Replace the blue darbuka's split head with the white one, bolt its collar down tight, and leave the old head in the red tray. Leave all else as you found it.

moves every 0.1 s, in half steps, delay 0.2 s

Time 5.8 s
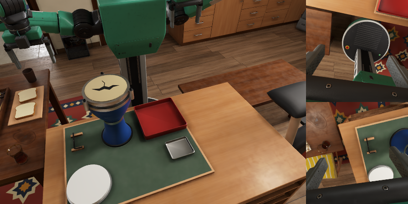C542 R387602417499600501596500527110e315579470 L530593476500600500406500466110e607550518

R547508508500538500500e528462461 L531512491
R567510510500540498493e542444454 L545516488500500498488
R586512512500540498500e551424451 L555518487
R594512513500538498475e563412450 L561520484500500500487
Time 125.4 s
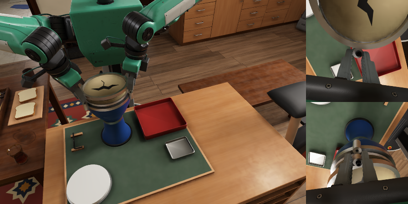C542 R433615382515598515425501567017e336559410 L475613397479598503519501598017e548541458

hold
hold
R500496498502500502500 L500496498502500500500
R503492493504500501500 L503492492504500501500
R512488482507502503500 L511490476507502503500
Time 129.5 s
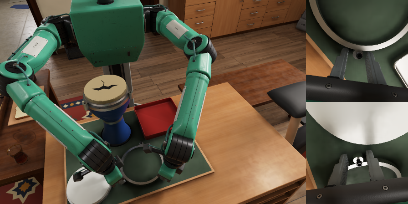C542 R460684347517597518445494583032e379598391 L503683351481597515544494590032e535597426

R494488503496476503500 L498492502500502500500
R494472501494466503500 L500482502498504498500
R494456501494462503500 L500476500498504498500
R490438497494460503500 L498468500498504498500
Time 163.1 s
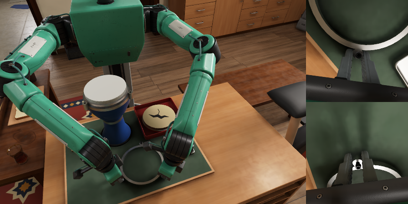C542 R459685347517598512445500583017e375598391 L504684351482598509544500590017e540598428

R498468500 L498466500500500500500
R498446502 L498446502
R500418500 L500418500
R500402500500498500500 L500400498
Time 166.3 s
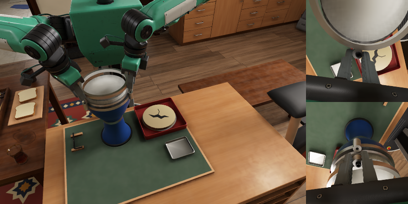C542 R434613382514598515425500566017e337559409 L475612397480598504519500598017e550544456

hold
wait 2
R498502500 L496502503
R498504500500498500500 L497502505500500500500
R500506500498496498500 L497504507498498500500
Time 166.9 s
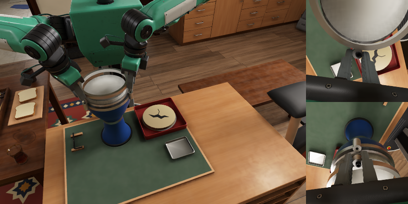C542 R434613382514598515425500566017e336560409 L475612397480598504519500598017e550544456

R500506498496494499500 L497506507496496499500
R500508498496494499500 L495508507496496499500
R500508498498494498500 L497508505498498498500
R498510500 L496508503500498500500
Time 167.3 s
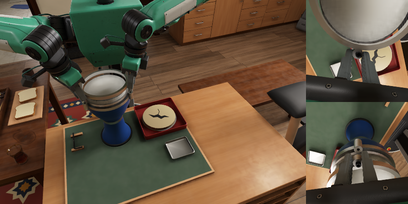C542 R434614382514598515424501565017e336560409 L475613398480598502517501599017e550544457

R498510500500498500500 L496510503
R498510500 L498510500
R498510500502498502500 L498508500502502500500
R498510500504500501500 L498510500504502501500
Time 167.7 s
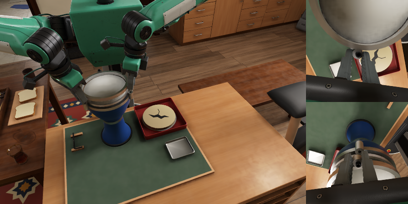C542 R434616381514598514422503562017e337561409 L475615398481598500514502599017e551543457

R496512501 L496512501
R496514501 L496512503502500500500
R496512503502500500500 L496510503502500500500
R497510505 L496508503502502500500
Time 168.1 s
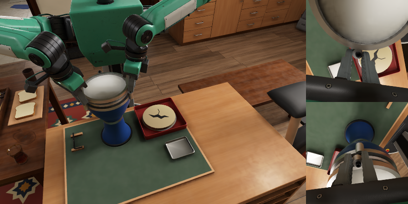C542 R434618381513598516422501562017e337562408 L475617398480598502514501599017e551545456

R495508505500502500500 L498508500502504500500
R495506505500504500500 L497506496500506500500
R493502505500506500500 L495502495500508500500
R493502505 L495502497e515506508
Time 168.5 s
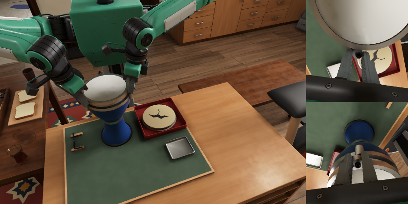C542 R434620382513598516422500563017e337563408 L475619398480598504515499599017e551546455

R495502505500502498500 L496502499500504500500
R496502503
R496504503500500500513 L498502500498500500513
hold
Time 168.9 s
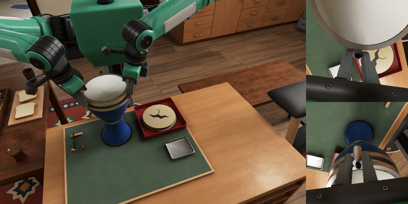C542 R434620382514598516425500566017e336563408 L475619397480598505518499598017e550546454

hold
hold
hold
R498500500
hold
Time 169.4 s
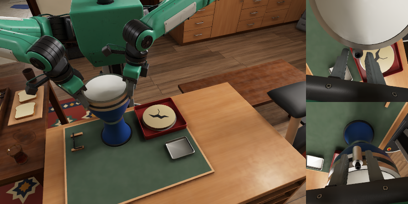C542 R433621382514598516425500566030e336563408 L475619397480598504519500598030e550546454

R496498501 L496498501
R496494503 L496494501
R496488503 L496488503
R496484503 L498484502
R498486500 L498486500
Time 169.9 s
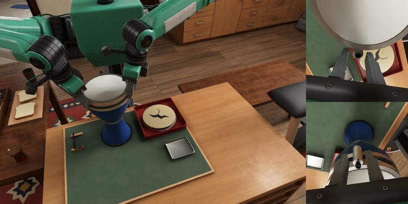C542 R433620382514598516425500566030e336563408 L475619397480598504519500598030e550546454

R498492500 L496490501
L496496501
hold
hold
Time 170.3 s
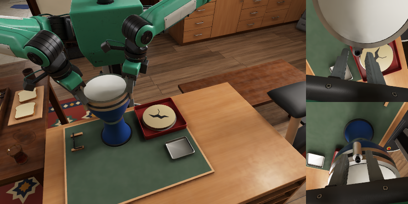C542 R434617382514598516425500566030e336562409 L475616397480598504519500598030e550545455

R492496499497490494500 L496500503499496496500
R485492494497482490500 L496500503501488494495
R472486490496478488500 L494500501501480490500
R462482485496478486500 L494502501500474486493
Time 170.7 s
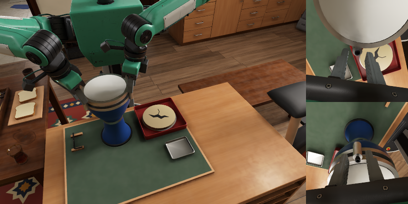C542 R433616382515598515422502562030e336562409 L475615397482598503517500599030e549544455

R443486482496478486500e475510510 L496502501500472486500
R427498482496478488500e466514515 L496500501500472486497
R413512484494478489500e454524521 L496502503500472486500
R403522488494478489500 L494502503500472486500
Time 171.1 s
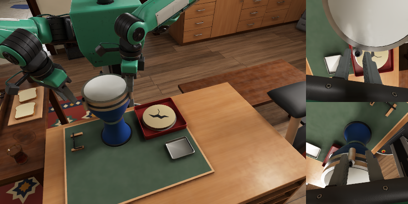C542 R426613379521596516414510551030e327566411 L475616397489599502500499600022e544539456

R400530490494478489500 L494502503500478488500
R404536494494478487500 L496500501499484492481
R417548500492478489500 L498500500499492496500
R428562508492478489500 L498500502500502498500
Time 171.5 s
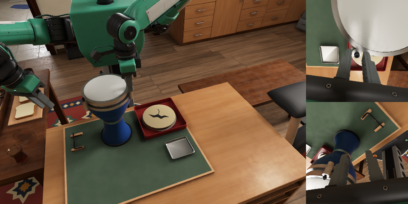C542 R404618376527595516408521534030e312574419 L474616397499600500480499598010e537535456

R442574516492478489500e464536529 L498502502500528500500
R450584519492480489500e468532529 L498502502500556500500
R461588522492480489500 L498502502500584500500
R473586522492480487504 L498502502500604500500
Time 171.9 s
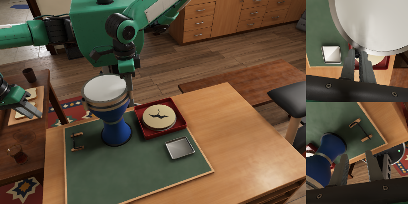C542 R391629377532593516406529519030e300585429 L474616397500600500485500599009e537535456

R493580521492478487500 L498502502500612500500
R510572517490478489507 L498502502500612500500e543544492
R524568515490480489500 L498502502500612500500
R530566514490480487503 L498502502500614500500
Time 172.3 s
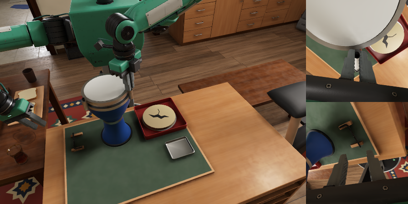C542 R386649382538591516408539500037e294593435 L474616397500600500561500579009e542542452

R534566513490480487500e522510469 L498502502500614500500
R536564511490480487503e523508466 L496502501500614500500
R532560512490480487500e525510466 L496502501500614500500
R528554510490482489500 L496502503500612500500
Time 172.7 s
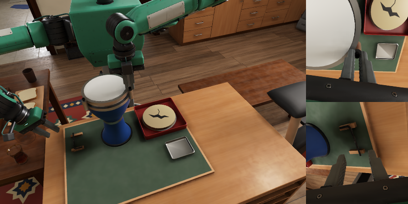C542 R393663385544588516413546484043e295597433 L474616397500600499600500508009e547550449

R519538507493490493500 L496502503500612500500e532538499
R511524505 L496502503500614500500
R503512504 L496502503500614500500
L496502503500614500500e526536498
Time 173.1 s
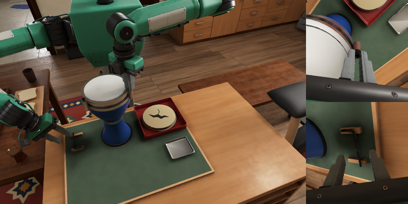C542 R399673387547587516418550472043e298600430 L474616397500600499573499432009e549557446

L496502503502614500500
L496502503502614500500
L496502503500612500500e527536502
L496502503500612502500
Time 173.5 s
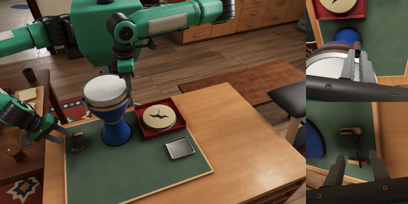C542 R400674387547587516418550472043e298600429 L474616397500600499509499400009e551564443

L496504503500614502500
L496504501502614500500e523532503
L496504501500614500500
L496504501500614500500
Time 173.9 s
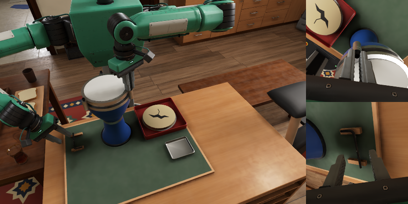C542 R399674387547587516418550472043e298601429 L474616397499600500433499426009e552570441

L496504503500614500500
L496504503500610500500e521526505
L496504501500594500500
L496502501500574500510
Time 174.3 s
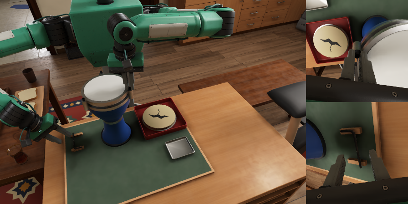C542 R399674387547587516418550472043e298601429 L474616397500600500400500500009e552576439

L496502501500542500508
L496502501500516500500
L496502503
hold
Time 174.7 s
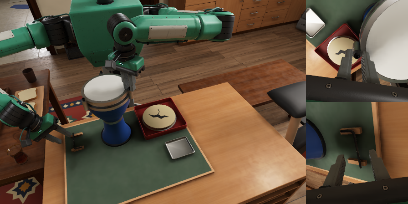C542 R399674387547587516418550472043e298600429 L474616397500600500414500552017e552578438

hold
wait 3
R498504500
hold
hold
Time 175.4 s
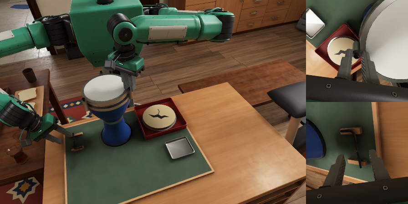C542 R399674387547587516418550472043e298600429 L474616397500600500415500552017e552579438

hold
L498500500500478500500
L498500500500454500500
L496500501500424500500
L496500503500400498500e521484519
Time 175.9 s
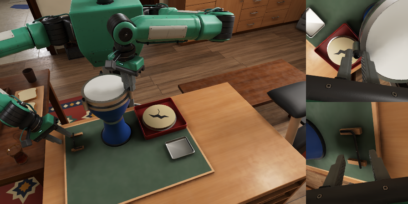C542 R399674387547587516418550472043e298601429 L474616397500600500412499547017e552578438

L496500503500390498500
L498500502500388500500e522478523
L498502500500386500500
L498500500500386500500
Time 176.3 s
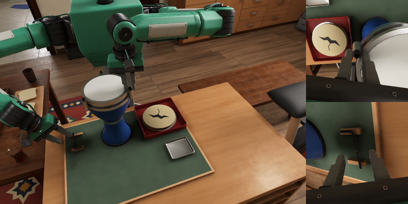C542 R399674387547587516418550472043e298601429 L474616397500600500401500483017e551574439

L496500501500386500500e519480521
L498500500500386500500
L496500503500386500500
R498502500 L498500500500386500500e517478522
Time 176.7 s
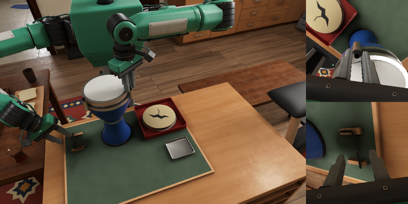C542 R400674387547587516418550472043e298601429 L474616397500600500446500416017e551569441

L496500501500388500500
L496500501500388498500
L498502502500386498500e514474524
L498500502500386500500
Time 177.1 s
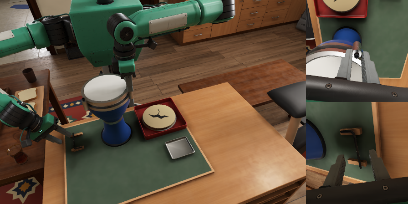C542 R400674387547587516418550472043e298600429 L474616397499600500526500403017e551563443

L498500502498386500500
L496500501500386500500e510472525
L496500501500386498500
L496500501500388498500
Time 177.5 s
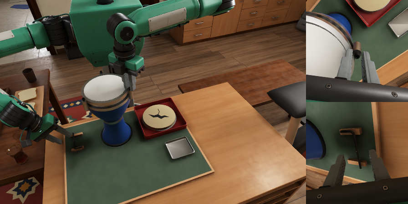C542 R400674387547587516418550472043e298601429 L474616397500600500589500454017e549556446

L498500500500388500500
L500500500500386500500e504468528
L498500502500386500500
L496500503500386498500
